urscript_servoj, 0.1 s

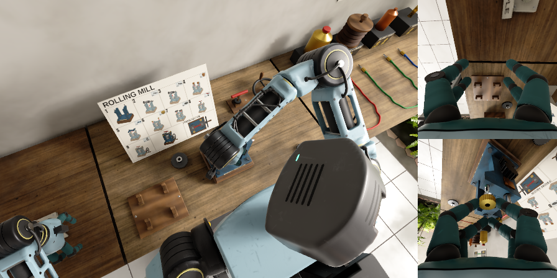R joints 124 3 -94 114 115 -100 76, 288 -8 270, 21 -37 -91, 86 50 0, 21, tips 18 -18 131, 19 19 131, -19 7 126, -19 -5 126. L joints -48 60 71 116 -101 115 -3, 268 533 201, 0 0 -100, 100 1 0, 61, tips 19 39 131, 19 -39 131, -19 -39 131, -19 39 131. Torso joints 713. Base. Camera 104 183 915, 35 -21 -91, -44 -90 4
servoj([2.1576, 0.0514, -1.6337, 1.9954, 2.0049, -1.7421, 1.3316]) # right
rq_move(207) # right
set_thumb([0.018, -0.018, 0.131]) # right
set_index([0.019, 0.019, 0.131]) # right
set_middle([-0.019, 0.007, 0.126]) # right
set_ring([-0.019, -0.005, 0.126]) # right
servoj([-0.8304, 1.0441, 1.2416, 2.0163, -1.7609, 2.0131, -0.0537]) # left
rq_move(115) # left
set_thumb([0.019, 0.039, 0.131]) # left
set_index([0.019, -0.039, 0.131]) # left
set_middle([-0.019, -0.039, 0.131]) # left
set_ring([-0.019, 0.039, 0.131]) # left
set_torso([0.713])
set_base([0.000, 0.000, 0.0000])

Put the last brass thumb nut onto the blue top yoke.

servoj([2.1500, 0.0520, -1.6426, 2.0050, 1.9943, -1.7293, 1.3390]) # right
rq_move(241) # right
set_thumb([0.018, -0.004, 0.126]) # right
set_index([0.019, -0.003, 0.122]) # right
set_middle([-0.019, 0.000, 0.123]) # right
set_ring([-0.019, 0.000, 0.123]) # right
rq_move(114) # left
set_middle([-0.019, -0.038, 0.130]) # left
set_base([0.000, 0.000, -0.0001])
